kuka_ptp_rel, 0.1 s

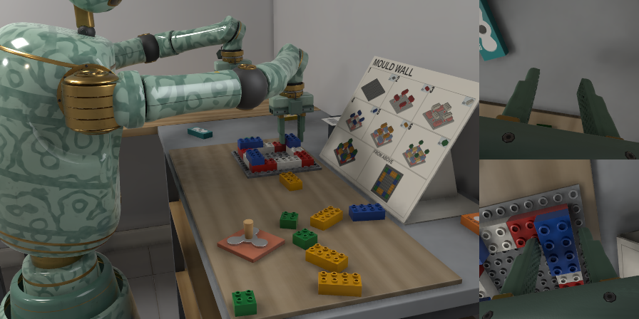R joints 103 -2 -84 49 121 -114 6, 635 2 53, 0 -1 -100, 99 -13 0, 41. L joints 106 48 -80 91 134 -124 -12, 576 284 112, 0 -1 -100, 99 -14 1, 41. Torso joints 187. Base. Camera 63 -1150 459, 32 88 -34, 93 -35 -3

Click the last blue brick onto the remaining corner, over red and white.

R: PTP_REL {A1 0.25, A2 -0.13, A3 0.08, A4 -0.22, A5 0.29, A6 -0.30, A7 0.08}
L: PTP_REL {A1 -0.03, A2 -0.01, A3 0.01, A4 -0.05, A5 -0.02, A6 0.01, A7 -0.05}
